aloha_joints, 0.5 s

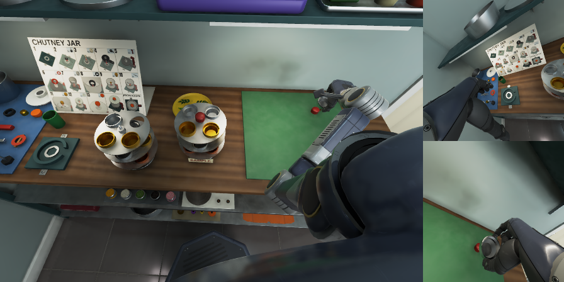R joints 42 25 23 95 14 -68 -27, 401 -618 145, 23 -21 -95, 73 -61 31, 33, tips 15 13 124, 15 77 125, 6 45 63, -10 42 56, -22 42 51. L joints 69 88 -48 94 76 -97 19, 484 367 394, 0 0 -100, -100 0 0, 96, tips 15 12 123, 21 -106 124, 4 -106 125, -13 -107 122, -28 -104 102. Torso joints 648. Base. Head -22 57. Camera 97 -26 656, 50 -21 -84, -38 -92 0
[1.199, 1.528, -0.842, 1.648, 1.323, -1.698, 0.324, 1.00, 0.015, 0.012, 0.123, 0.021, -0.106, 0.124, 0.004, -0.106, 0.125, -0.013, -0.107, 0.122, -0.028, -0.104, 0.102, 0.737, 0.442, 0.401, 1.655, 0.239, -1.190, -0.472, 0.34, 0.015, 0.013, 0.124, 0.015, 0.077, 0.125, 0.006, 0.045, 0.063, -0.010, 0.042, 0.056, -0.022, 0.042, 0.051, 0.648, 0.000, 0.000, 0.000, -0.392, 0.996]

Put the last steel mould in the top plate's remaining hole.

[1.199, 1.527, -0.842, 1.648, 1.323, -1.698, 0.324, 1.00, 0.015, 0.012, 0.123, 0.021, -0.106, 0.124, 0.004, -0.106, 0.125, -0.013, -0.107, 0.122, -0.028, -0.104, 0.102, 0.586, 0.415, 0.298, 1.895, 0.194, -1.475, -0.349, 0.19, 0.015, 0.026, 0.123, 0.016, 0.065, 0.123, 0.006, 0.045, 0.064, -0.010, 0.044, 0.055, -0.021, 0.042, 0.051, 0.648, 0.000, 0.000, 0.000, -0.392, 0.996]
